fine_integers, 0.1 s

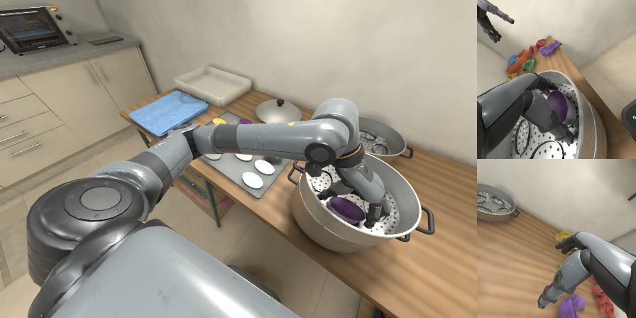R 400 -442 309, 1 0 -100, 90 -43 1, 96, tips 17 -13 122, 29 106 123, 6 107 125, -18 107 121. L 387 -103 135, 0 -3 -100, 8 100 -3, 91, tips 17 6 124, 29 -103 124, 6 -100 124, -13 -40 66. Base. Camera 118 38 501, 57 32 -76, 49 -87 0
39952,-44192,30923,26506,16774,52,9600,1686,-1271,12193,2906,10598,12349,560,10701,12461,-1797,10680,12108,38694,-10282,13473,1326,31380,-549,9147,1694,650,12384,2872,-10269,12431,560,-10024,12440,-1309,-4003,6630,0,0,0

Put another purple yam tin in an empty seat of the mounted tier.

39958,-44189,30922,26506,16774,51,9600,1682,-1267,12195,2905,10593,12351,560,10697,12462,-1797,10676,12109,38701,-10290,13570,1327,31380,-550,9027,1729,605,12378,2887,-10007,12475,560,-9964,12438,-1325,-4013,6617,0,1,-2
